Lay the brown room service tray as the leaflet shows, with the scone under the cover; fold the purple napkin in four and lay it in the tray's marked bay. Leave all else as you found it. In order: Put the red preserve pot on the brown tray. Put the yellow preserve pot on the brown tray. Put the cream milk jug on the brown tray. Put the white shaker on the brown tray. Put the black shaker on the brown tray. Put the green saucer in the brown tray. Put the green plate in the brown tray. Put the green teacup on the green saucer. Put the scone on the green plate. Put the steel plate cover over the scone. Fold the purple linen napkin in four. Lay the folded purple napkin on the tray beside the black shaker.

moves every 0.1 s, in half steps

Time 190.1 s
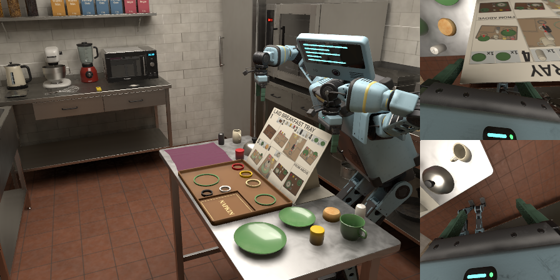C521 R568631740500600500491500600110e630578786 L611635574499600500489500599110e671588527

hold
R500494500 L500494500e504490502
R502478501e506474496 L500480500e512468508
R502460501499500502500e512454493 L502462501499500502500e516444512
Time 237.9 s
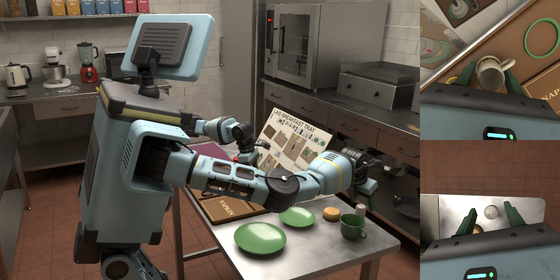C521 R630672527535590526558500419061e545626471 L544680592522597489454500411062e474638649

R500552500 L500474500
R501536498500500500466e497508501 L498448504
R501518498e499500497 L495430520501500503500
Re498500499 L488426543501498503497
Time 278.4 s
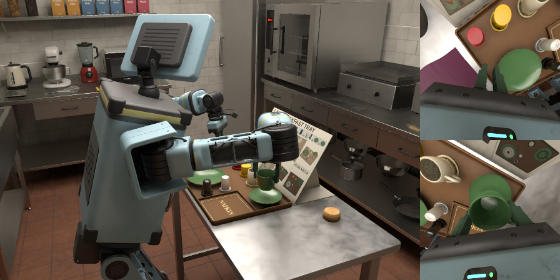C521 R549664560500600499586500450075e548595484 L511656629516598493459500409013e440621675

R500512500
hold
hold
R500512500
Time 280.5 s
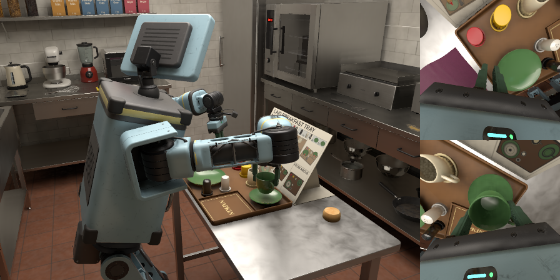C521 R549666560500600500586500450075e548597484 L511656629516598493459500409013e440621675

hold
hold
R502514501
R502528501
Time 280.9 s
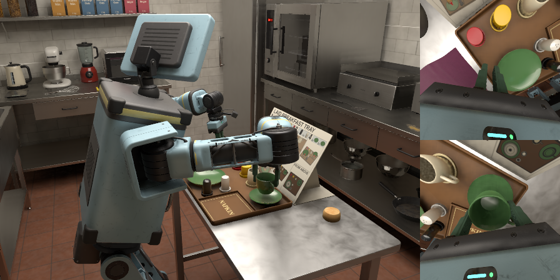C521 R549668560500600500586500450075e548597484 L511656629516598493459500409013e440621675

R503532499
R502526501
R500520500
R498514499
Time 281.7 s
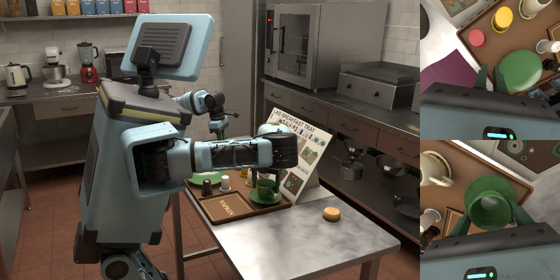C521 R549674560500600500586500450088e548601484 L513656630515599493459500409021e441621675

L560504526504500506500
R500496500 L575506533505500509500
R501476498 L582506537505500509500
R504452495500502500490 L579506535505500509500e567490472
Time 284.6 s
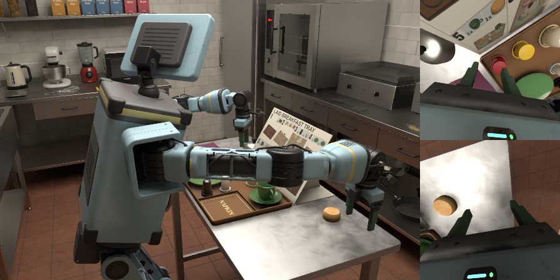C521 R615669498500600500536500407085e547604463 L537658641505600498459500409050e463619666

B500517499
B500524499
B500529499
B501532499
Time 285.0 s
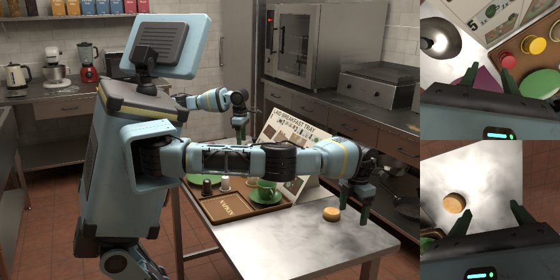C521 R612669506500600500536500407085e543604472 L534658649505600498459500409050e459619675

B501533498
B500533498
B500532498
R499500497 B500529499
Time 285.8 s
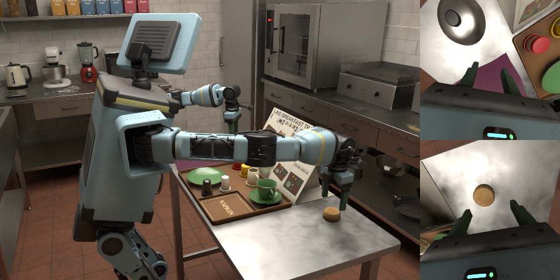C521 R603669526500600500535500406085e535604492 L527658670505600498458500409050e453619696

hold
hold
hold
hold
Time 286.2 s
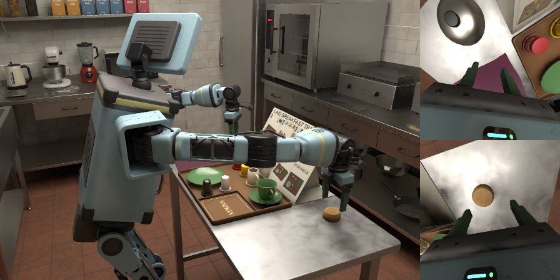C521 R604669526500600500535500406085e535604492 L527658669505600498458500409050e453619696

R499502511 L521496512
R498506519 L545494521501500503500
R499516515 L569490533503500504500
R501522507 L582488541503498504500
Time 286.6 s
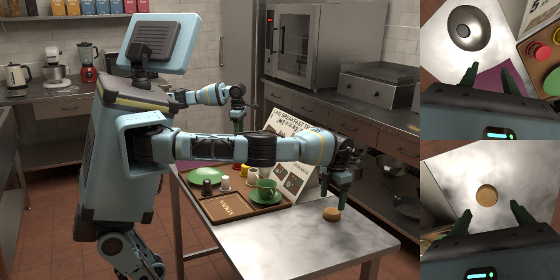C521 R603670528500600500535500406085e535604493 L535657674503600498458500409050e460617691

R500516500 L580488540503498504500
R500506500 L569490533
R500502500 L559494530504500502500
L542510524
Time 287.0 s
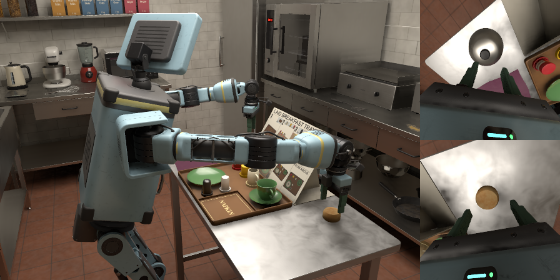C521 R603673529500600500535500406085e535606494 L550655681500600499459499409050e474611678

L526526515
L512524508
L505510503
L502502501
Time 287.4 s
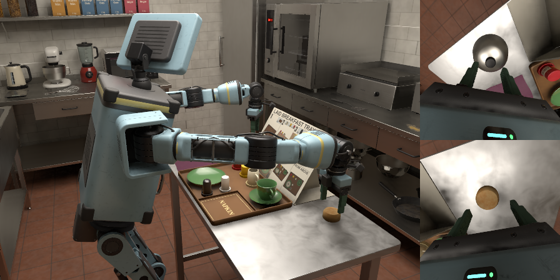C521 R603673529500600500535500406085e535606494 L554659683500600500459500409050e477611673

L501500498500500500500
hold
L500500500
R500502500
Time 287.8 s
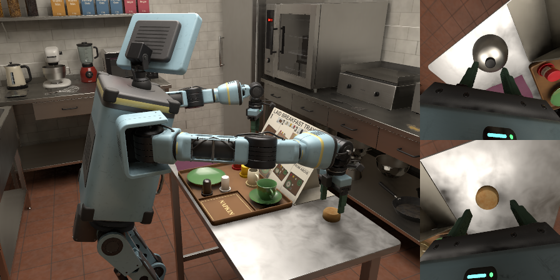C521 R603673529500600500535500406085e535606494 L554659683500600500459500409050e478611673

R504516506498498499500
R507532512
R506546512500500500500
R502550505
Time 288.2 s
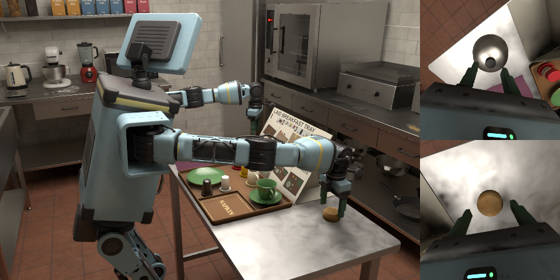C521 R604680531500600500535500407085e536609498 L554659683500600500459500409050e478611673

R500544500
R500532500
R500518500
hold
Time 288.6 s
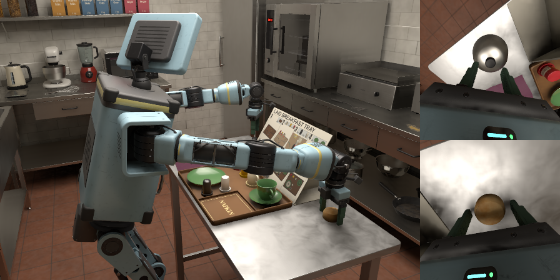C521 R604686531500600500535500407085e535614500 L554659683500600500459500409050e478611673

hold
R500500500500500500465
hold
hold
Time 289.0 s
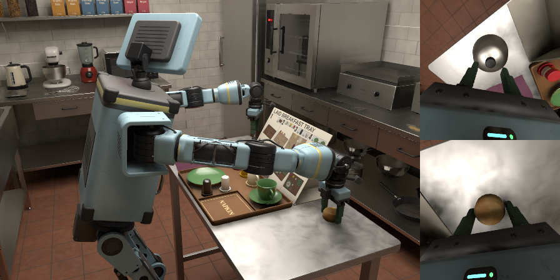C521 R605686531500600500535500407061e535614500 L554659683500600500459500409050e478611673

hold
hold
hold
R500496500
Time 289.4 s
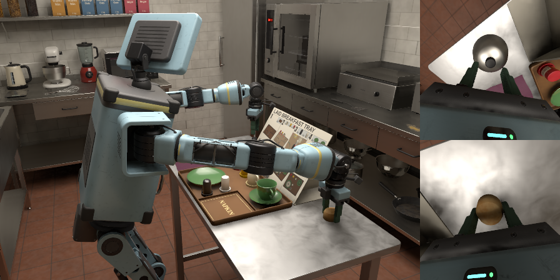C521 R604686531500600500536500407052e535614500 L554659683500600500459500409050e478611673

R500474500
R500446500
R499416502e500450480
R495400506e499440479
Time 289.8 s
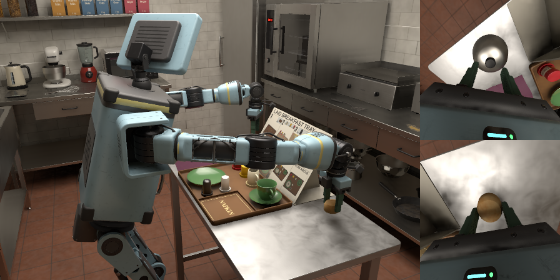C521 R604672531500600500536500407051e536608497 L554659683500600500459500409050e478611673

R474406518e494444466
R448426535e490452455
R426454549e489464457
R413474558e490476464
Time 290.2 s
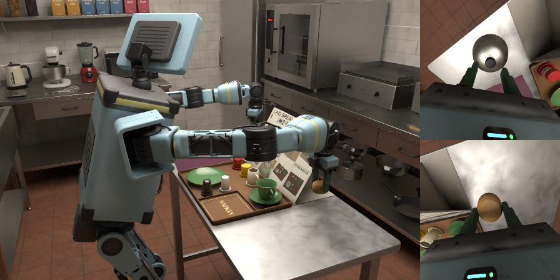C521 R592659539501600499536499407051e534597489 L554659683500600500459500409050e478611673

R410482564e491480476
R408486563e495484487
R408482563e496484494
R408486563501500503500e498486504
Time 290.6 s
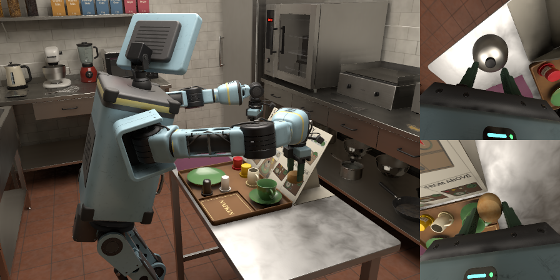C521 R572655552501600499535499406051e532593485 L554659683500600500459500409050e478611673

R410484564e501486512
R407486565e504488520
R406492564e505488527
R408490563e504484533
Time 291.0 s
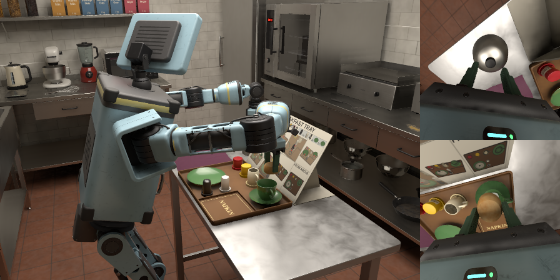C521 R552652565501600500535499406051e533590489 L554659683500600500459500409050e478611673

R408498563e506488543
R408504563e507492550
R408510563e507496554
R408512563e506496563
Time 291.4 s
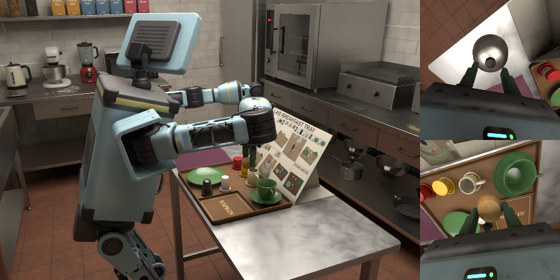C521 R532654578500600500535500406051e534588500 L554659683500600500459500409050e478611673

R409514561e503498568
R409514561e501500573
R409516561e496504582
R407518560e493504585
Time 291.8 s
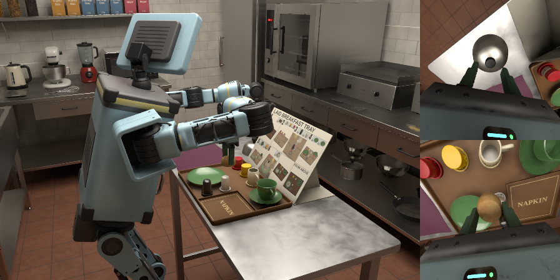C521 R512657591500600500535500406051e535588516 L554659683500600500459500409050e478611673

R409512561e485500588
R410516559
R421532554
R436552542 L500504500
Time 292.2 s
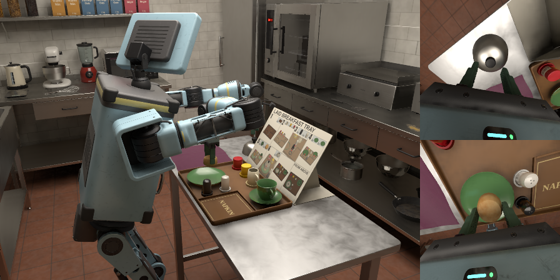C521 R494663603500600500535500407051e531590535 L554659683500600500459500409050e478611673

R464556525500500500500
R487552509
R498532499
R501512498
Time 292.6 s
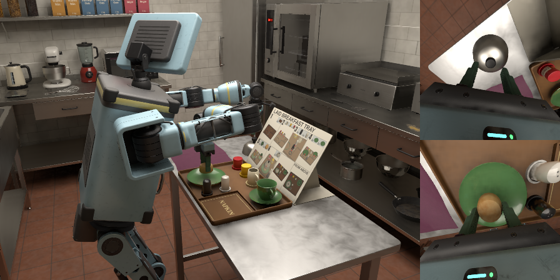C521 R490672605500600500536500407051e529596541 L554659683500600500459500409050e478611673

R500502500
hold
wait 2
R501506494
R500512487
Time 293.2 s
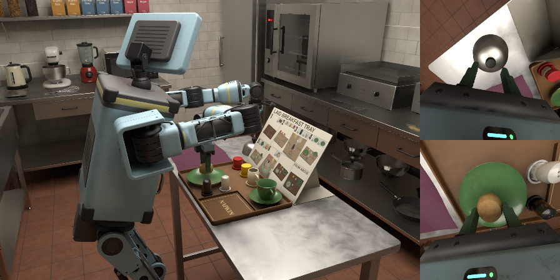C521 R490673605500600500536500407051e530597541 L554659683500600500459500409050e478611673

R501522489e501504498
R502528496
R500524500
R498516499
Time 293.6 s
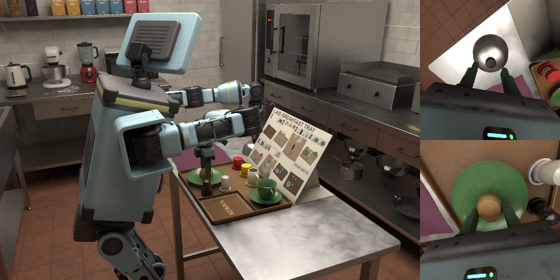C521 R490678603500600500536500407051e530599541 L554659683500600500459500409050e478611673

R500506500
hold
hold
R500504500 L496514498
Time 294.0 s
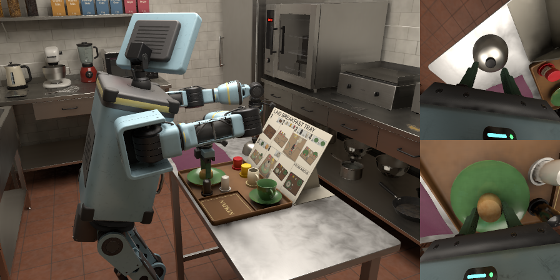C521 R490678603500600500536500407051e530599541 L554659683500600500459500409050e478611673

R500508500 L494530499
L494544499
R500506500500500500524 L497546501
L499538502
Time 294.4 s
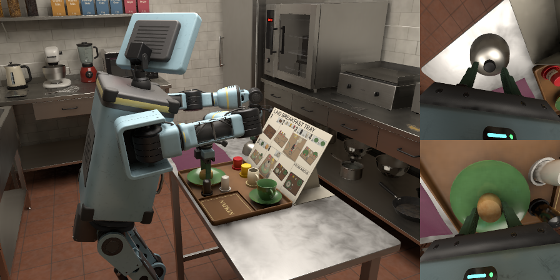C521 R490679603500600500536500407052e530599541 L553667683500600500459500409050e476615674

L500528500
R500500500 L501514498
hold
L500500500
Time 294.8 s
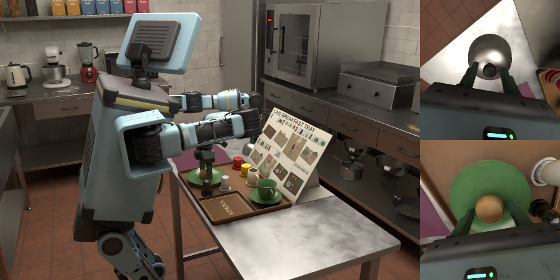C521 R490680603500600500536500407076e530600541 L553671683500600500459500409050e476617673

L500500500500500500462
hold
hold
hold
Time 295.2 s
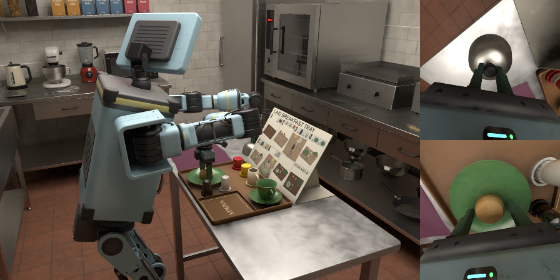C521 R490680603500600500536500407076e530600541 L553671683500600500459500409027e476617673

R500496500
R500476500
R501450498
R508424493
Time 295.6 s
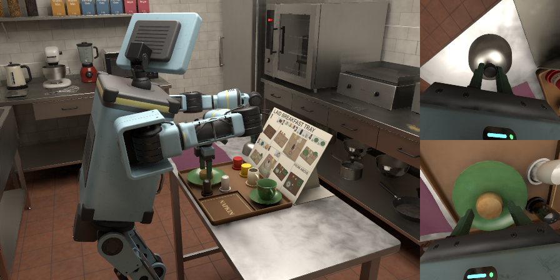C521 R491674603500600500535500406076e530597540 L553671683500600500459500409027e476617673

R518414482 L500496500
R538436456502500496500e513454440 L496474498
R558466434503500495500e518464416 L489452495
R562484430503500495500e517482413 L468450487e466486548
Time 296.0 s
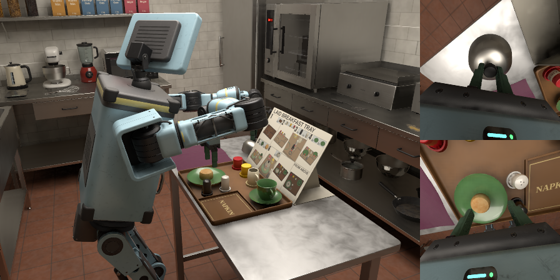C521 R499661594503600501535500406076e533588527 L552666682500600500459500409027e475616676

R557492436500500496500 L446458479
R556494438500500496500 L428466475
R561494432501500494500 L412474467
R568494422502500492500 L400482459
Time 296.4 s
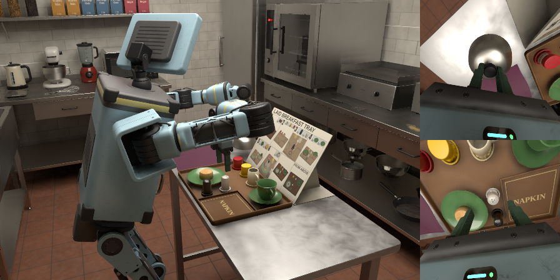C521 R511659580506600502536500407076e535587508 L538658677501600501459501409027e462617689

R573494417502500492500e491496394 L397484456
R574492418501500494500e484496395 L400484450
R571492421503500495500e478502401 L408484441e449486533
R571494421501500494500e474506406 L417486427e467480522
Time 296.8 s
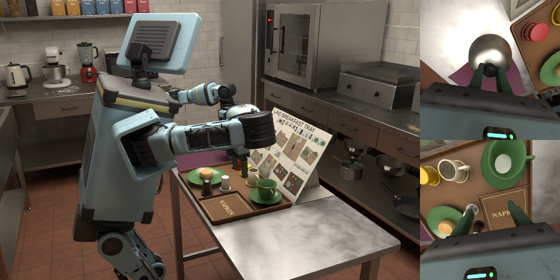C521 R527658563511599505536500407076e531587485 L517655666501600501459501409027e448617699

R571494421502500492500e469508412 L430484414e489488508
R566494425 L443484405e510482498
R552496441502502496500 L458488398496500503500e528480487
R536496462500500496500 L468488394e545486475
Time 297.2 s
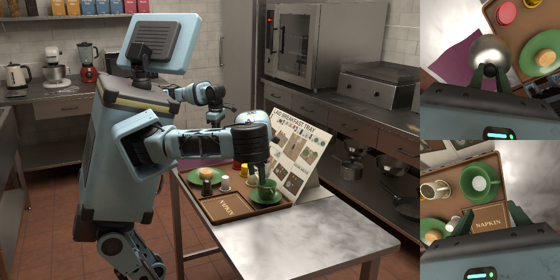C521 R541656548515599506535500406076e525589468 L504652647500600500459501409027e449614699

R517498484 L471488393e555476468
R504500495 L471488393e560474462
L471486393e564482453
L471488393e567490443
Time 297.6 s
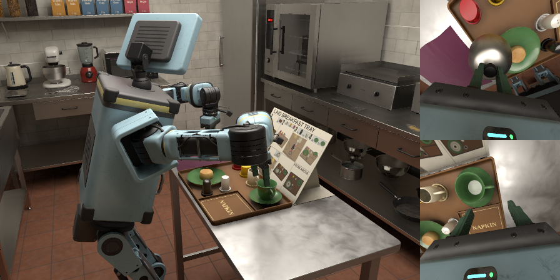C521 R543656546516599506536499407076e524589467 L498649624500600500459500409027e462609691

L472492396
L477500409
L485522444
L491532476
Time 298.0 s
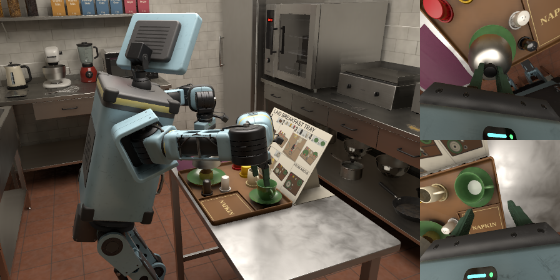C521 R543656545516599506536499407076e524589467 L493651605500600500459500409027e473610679

L496522494
L501508498
hold
hold
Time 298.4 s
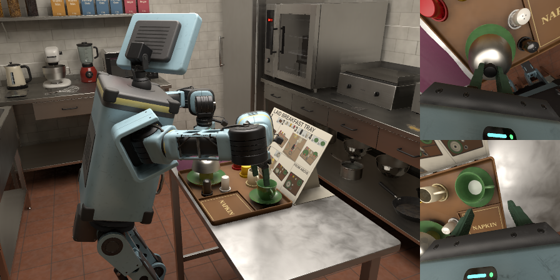C521 R543656546516599506536499407076e524589467 L493654604500600500459500409027e474612678

hold
hold
L500516500
L498532499
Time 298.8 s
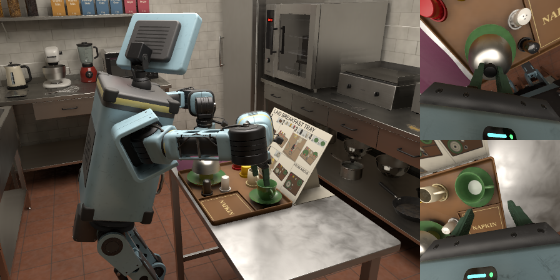C521 R543656546516599506536499407076e524589467 L493656604500600500459500409027e473613678

L498538499
L500536500
R500500500 L501530498
L498526499
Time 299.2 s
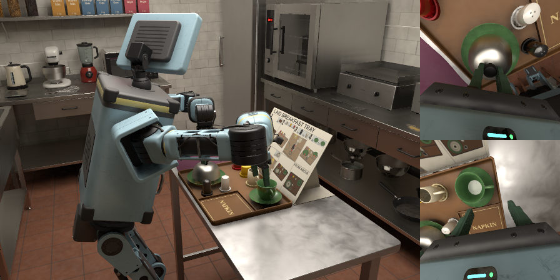C521 R543656546516599506536499407076e524589467 L493664604500600500459500409027e473617678

L498518499
L500512500
L500506500
hold
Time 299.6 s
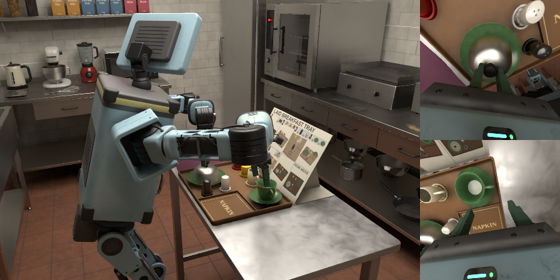C521 R543656546516599506536499407076e524589467 L493666604500600500459500409027e472619678

hold
R498500514500492500462 L500502500500500500518
R493500528499482502500
R490500540498472504500
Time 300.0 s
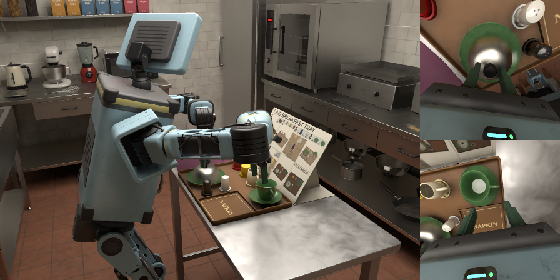C521 R542656549515599506544499410053e525589469 L493666604500600500459501409045e472619678

R488500548496464505500 L500496500
R488500554496462505500 L502474501
R488500554496462505500 L505452503500504500493
R487500551497462505500 L519448511500516500500
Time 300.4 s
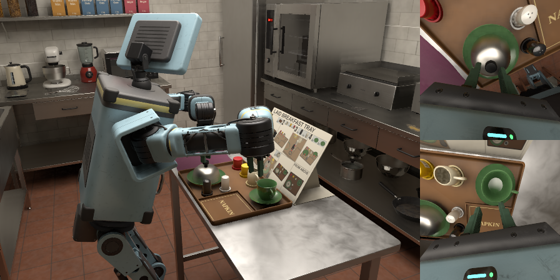C521 R539656561509599506568498426038e530589479 L494659605500600500457500410038e473616678

R487500551497462505500e515494552 L537460520500526500500
R487500551496462505500 L547482527500534500500
R488500549496464505500 L548502529500538500500
R489500541497470505500 L550512530500538500500
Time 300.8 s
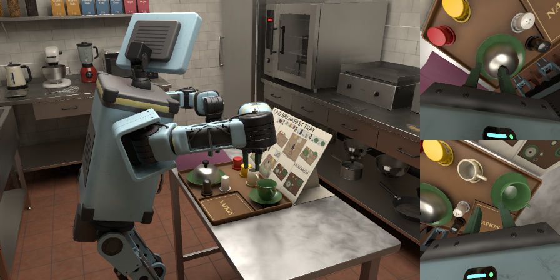C521 R536656571504600505585499447038e533588491 L503656610500600500435500424038e472613680

R494498531498478504500 L551512528500536500500
R497500516500488500500 L549512528500538500500
L549512528501538498500
L549512528501538498500
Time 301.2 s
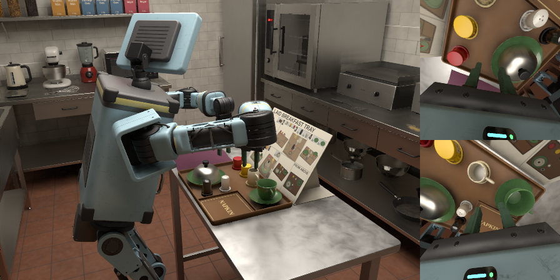C521 R536656574503600505589500454038e534588495 L514659617500600500417500445038e472613680

R501500498500500500500 L552512527500538500500e504494497
L551512528500538500500
L547510527499536497500
L538508522499530497500
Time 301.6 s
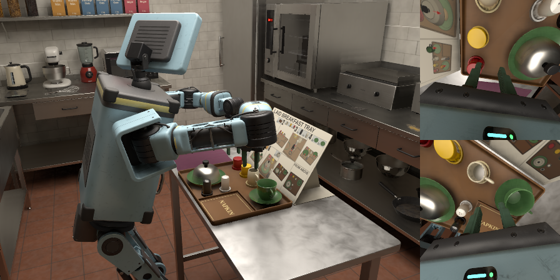C521 R536656574503600505589500454038e534588495 L525661622500600500405500469038e473613679

L530506516500522500500
L516504508500512500500
hold
hold
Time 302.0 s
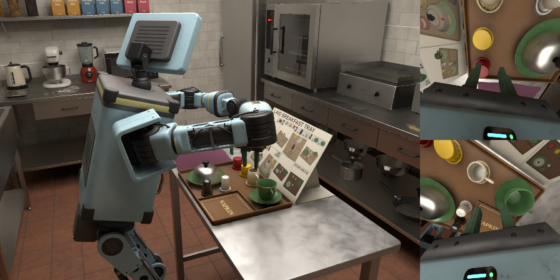C521 R536656574503600505589500454038e534588495 L528662624500600500403500477038e473613679

hold
B500501503
B499503513
B497508527
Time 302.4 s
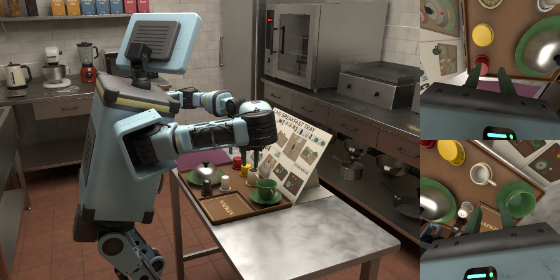C521 R535656577502600505590500456038e535588497 L526662627500600500403500474038e471613680

L498500504 B496512542
R496498505 B495516554
B494519563
B493520570
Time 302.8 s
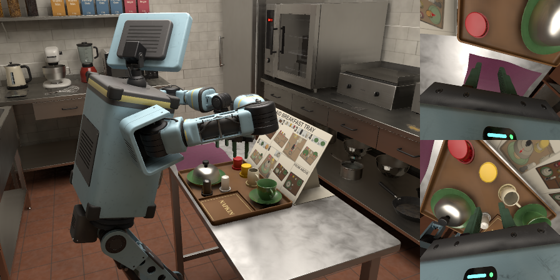C521 R526656602501600505596500472038e539588520 L509662650500600500409500458038e448613691

B492521573
B492521573
B493520570
B494519565
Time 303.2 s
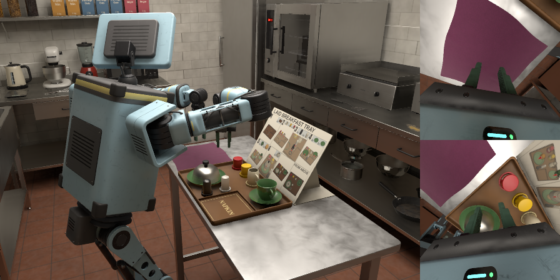C521 R509656631501600505600500494038e539588554 L481662673500600499420500440038e414613701

B495516556
B496513545
B497509532
B498505518
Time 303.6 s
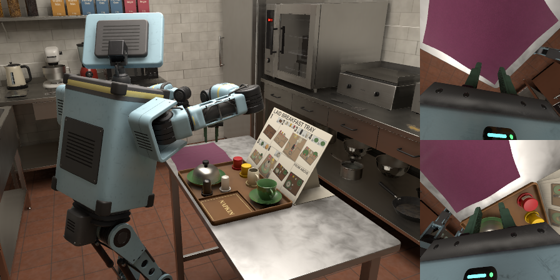C521 R496656645500600505600500506038e536588575 L464662684500600499428500430038e390613703

hold
hold
hold
hold
